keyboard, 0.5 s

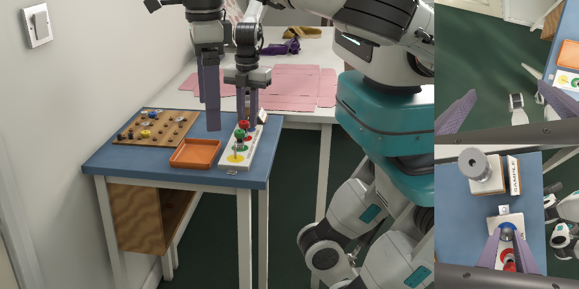R 68 522 1183, 0 100 0, 88 0 -48, 26. L -27 303 753, 0 100 0, -12 0 99, 128. Base. Camera 561, -2 45 89, 100 4 0

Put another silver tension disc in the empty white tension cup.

R> f1 z15
